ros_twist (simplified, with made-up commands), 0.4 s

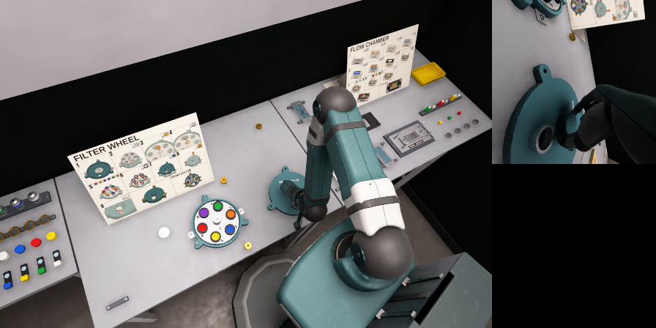R 342 -176 887, 4 -51 -86, 100 8 0, 25, tips 15 19 125, 15 73 126, 6 44 74. Base. Camera 178 338 1943, 31 -37 -88, -66 -75 9

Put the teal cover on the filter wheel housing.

twist: {linear: {x: 0.000, y: -0.002, z: 0.011}, angular: {x: 0.22, y: 0.00, z: -0.21}}
gripper: {position: 0.008}
thumb: {thumb_x: 0.002, thumb_y: 0.030, thumb_z: -0.008}
index: {index_x: 0.003, index_y: -0.027, index_z: -0.008}
middle: {middle_x: 0.000, middle_y: 0.000, middle_z: -0.011}
cmd_vel: {linear: {x: 0.000, y: 0.000}, angular: {z: 0.000}}
